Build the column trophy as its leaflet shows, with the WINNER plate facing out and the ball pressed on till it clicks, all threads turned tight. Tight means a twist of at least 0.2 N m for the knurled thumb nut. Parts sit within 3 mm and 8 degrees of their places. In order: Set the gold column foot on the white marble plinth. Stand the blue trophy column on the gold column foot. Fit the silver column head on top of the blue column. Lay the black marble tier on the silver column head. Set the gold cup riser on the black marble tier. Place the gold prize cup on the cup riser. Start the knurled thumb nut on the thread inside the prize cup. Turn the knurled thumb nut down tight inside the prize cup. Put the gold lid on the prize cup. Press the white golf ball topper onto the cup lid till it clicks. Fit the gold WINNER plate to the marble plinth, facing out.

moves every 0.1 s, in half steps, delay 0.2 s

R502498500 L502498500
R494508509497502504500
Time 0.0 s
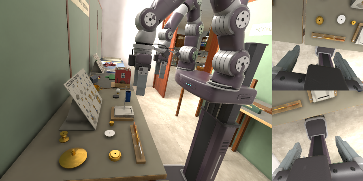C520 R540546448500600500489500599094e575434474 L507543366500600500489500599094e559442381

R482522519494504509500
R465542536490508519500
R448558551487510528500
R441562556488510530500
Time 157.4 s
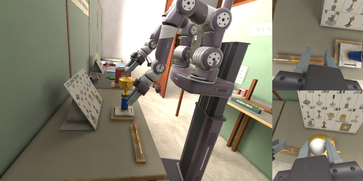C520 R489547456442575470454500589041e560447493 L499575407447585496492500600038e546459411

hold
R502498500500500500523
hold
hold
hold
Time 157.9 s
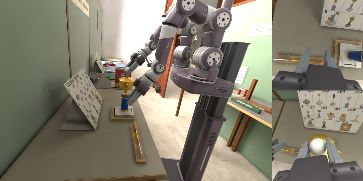C520 R490547456442575470454500589064e560447493 L499575407447585496492500600038e546459411

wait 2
R517482509 L514514490500500500540
R529464518 L529532477500500500540
R538452525 L546554460500498500539
R541452532500502500500 L557568447500494500500
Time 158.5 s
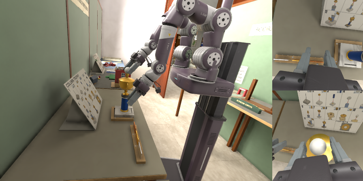C520 R491545457442575470454500589064e564444495 L500577405447585496492500600056e545461409

R531464540500506500500 L560574442500492500500
R518478548500510500500 L557574445498492502500
R507490548500512498500 L543572457498492502500
R501494551502514498500 L524568470
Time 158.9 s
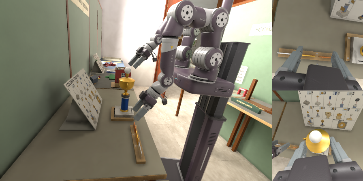C520 R498536464440575471457500590064e574440501 L511591395448585495489499599079e541475397

R492498576502522500500 L507554483
R485502605504532501500 L499536492498498500500
R481504623504538501500 L498518498
R478504628502538500500
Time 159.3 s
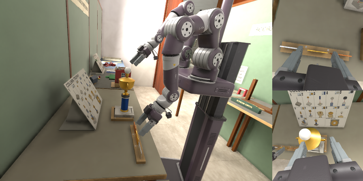C520 R497535479437575482472499596064e576438504 L515605389447585493486500599079e539487391

R478506630502538500500 L502498502
R478506628500536500500
R480504618500534500500
R484504607500528500500
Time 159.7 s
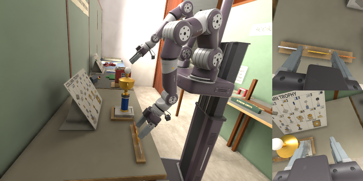C520 R492536501435576497494499600064e574439508 L515606389447585492485500599079e539488391

R491504580500520500500
R496502556500514502500
R498500532
R501498514502504500500
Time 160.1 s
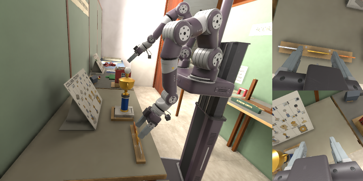C520 R489537519435576507511500599064e572440511 L515606389447585492485500599079e539488391

hold
hold
hold
hold
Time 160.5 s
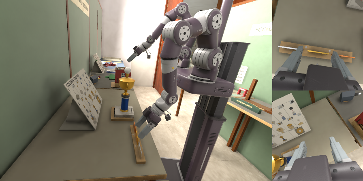C520 R489537522435575509513500599064e571440511 L515606389447585492485500599079e539488391

hold
hold
L500500502
hold
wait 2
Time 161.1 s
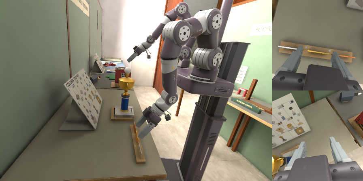C520 R489537522435575509513500599064e571440511 L514606389447585492485500599079e539488391

L497512504
L493526505500498500500
L491534504
L489532504
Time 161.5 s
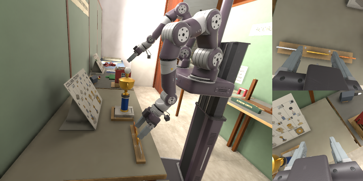C520 R489537522435575509513500599064e571440511 L513610390448585492485500599079e537491392

L492528501
L494520499
L498510500
L502502502
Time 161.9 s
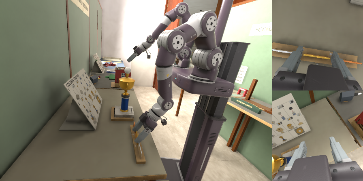C520 R488537522435575509513500599064e571440511 L511615390448585492484500599079e535498392

hold
L502498500
L502498500500500500460
L502498500500500500460
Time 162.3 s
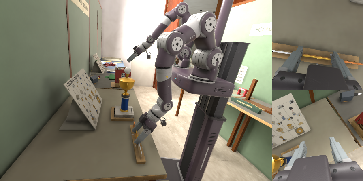C520 R489537522435575509513500599064e571440511 L511615390448585492485500599079e535498393

L502498500500500500460
L500500500500500500490
L502498500500500500490
L502498500500500500490
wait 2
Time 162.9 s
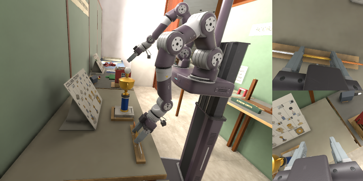C520 R488537522435575509513500599064e571440511 L511616390448585492484500599069e535498393

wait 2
L502478500
L502458502
L504442509500498500500
L507438520498496500500
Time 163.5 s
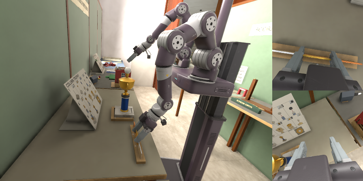C520 R488537522435575509513500599064e571440511 L511610390448585491484500599069e536494393

L510444534
L513456551500498498500
L513476572505504497500
L512492590509512498500
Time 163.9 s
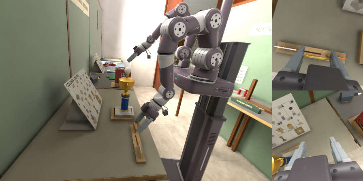C520 R489537522435575509513500599064e571440511 L513600398449586490482501598069e537483402

L512500602513518496500
L512500610515522495500
L511502616516522493500
L507504615511518494500
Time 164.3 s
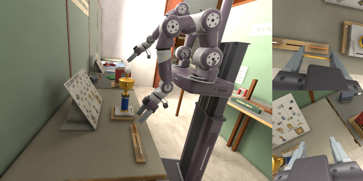C520 R489537522435575509513500599064e571440511 L515600419451587503494494600069e537481417

L495506613507512495500
L484510607501506496500
L467512600496496501500
L456512594493488507500
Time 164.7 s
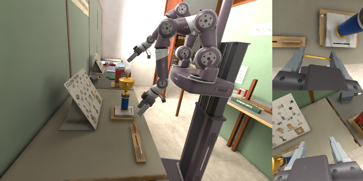C520 R489537522435575509513500599064e571440511 L514601439454589508500491600069e539481436

L451512576490484508500
L455510559490482510500
L466508539492484509500
L480504523495490507500
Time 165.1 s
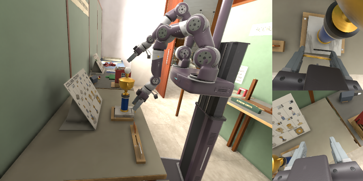C520 R489537522435575509513500599064e571440511 L503605457449586495488499599069e540486453

L490500510
hold
hold
hold
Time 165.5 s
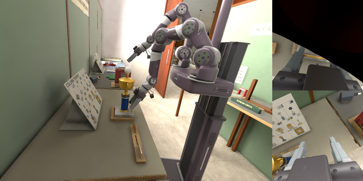C520 R489537522435575509513500599064e571440511 L501605459447585492486500599069e540488457

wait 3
L503498496
R502498498
hold
hold
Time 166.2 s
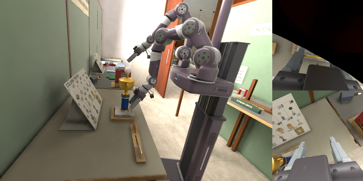C520 R489537522435575509513500599064e571440511 L501605459447585492486500599069e540488457

L504504499
L506510499500502500500
L504514499
L502514498500502500500
L502510498
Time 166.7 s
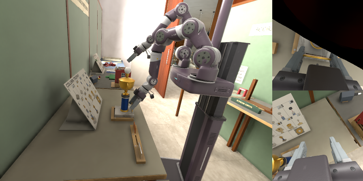C520 R489537522435575509513500599064e571440511 L501606459447585493486500599069e540490457

hold
hold
hold
L502496498
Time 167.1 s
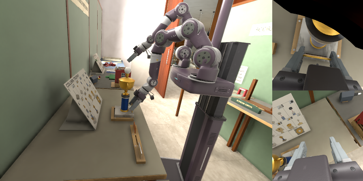C520 R489537522435575509513500599064e571440511 L501608459447584493487500599069e540491457

L502486498
L498482500
L498486498
L498492498
hold
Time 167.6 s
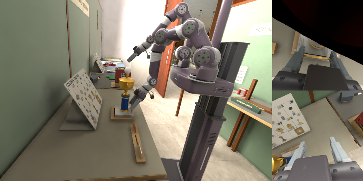C520 R488537522435575509513500599064e571440511 L501605459447585493487500599069e540488457

hold
hold
hold
L504506499
L504512499
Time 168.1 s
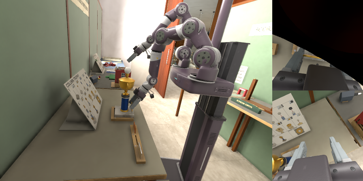C520 R488537522435575509513500599064e571440511 L501605459447585493487500599069e540488457

L504516499500502500500
L502514498
L502508498
hold
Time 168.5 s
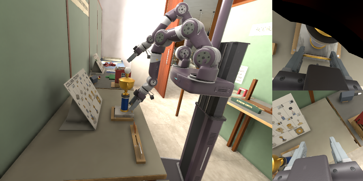C520 R488537522435575509513500599064e571440511 L501608459447585493488500599069e540491457

hold
L504504499
L504510499
L504508499
hold
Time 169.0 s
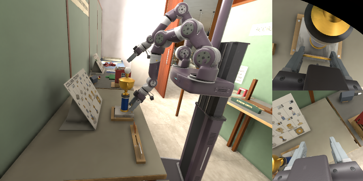C520 R488537522435575509513500599064e571440511 L501609459447585493488500599069e539492457

hold
L504500499500500500515
hold
hold
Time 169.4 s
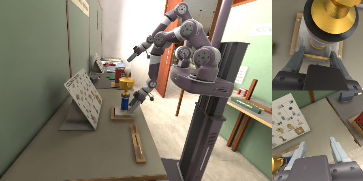C520 R488537522435575509513500599064e571440511 L501610459447585493488500599081e539493458

L500498500
hold
hold
hold
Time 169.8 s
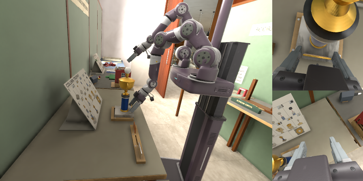C520 R488537522435575509513500599064e571440511 L501610459447585493488500599084e539493458

L510480500
L520462500
L525454497502500498500
L525460488503502496500
L523474474505506495500
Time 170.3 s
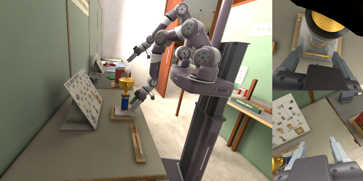C520 R489537522435575509513500599064e571440511 L504604459447585494488500599084e542487457

L521490455508510491500
L521504429512514488500
L523510409515516486500
L523508397510512492500
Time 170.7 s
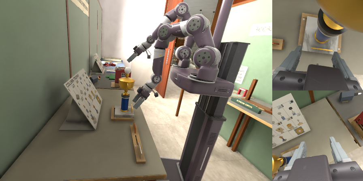C520 R489537522435575509513500599064e571440511 L508601453451587500493496600084e541482447

L518500393505506497500
L510494390496498499500
L502490391489494502500
L498490400485490503500
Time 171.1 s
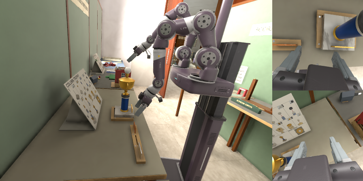C520 R488537522435575509513500599064e571440511 L512602428456589508499490600084e536481424

L498492414486490501500
L498492435489492502500
L499494459492496501500
L500496480
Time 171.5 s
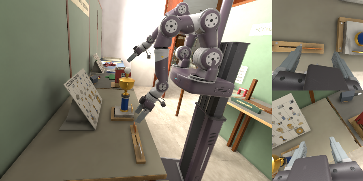C520 R489537522435575509513500599064e571440511 L512600410455589499494498600084e536480411

hold
hold
hold
hold
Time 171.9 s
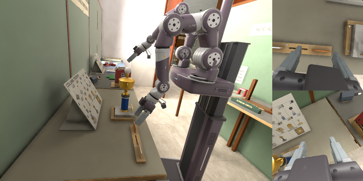C520 R489537522435575509513500599064e571440511 L512600408455589497493500600084e536480410

hold
hold
L502500502
hold
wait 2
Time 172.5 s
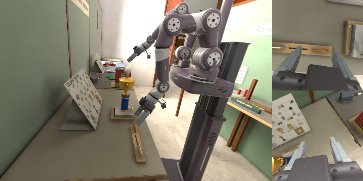C520 R489537522435575509513500599064e571440511 L512600408455589497493500600084e536480410

hold
hold
hold
hold
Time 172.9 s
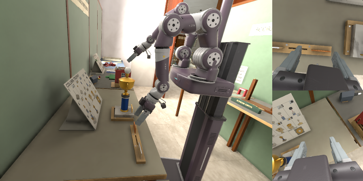C520 R489537522435575509513500599064e571440511 L512600408455589497493500600084e536480410

hold
hold
hold
hold
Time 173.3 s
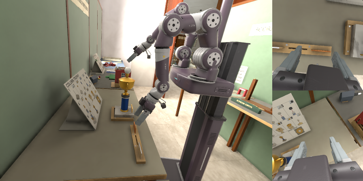C520 R489537522435575509513500599064e571440511 L512600408455589497493500600084e536480410

done
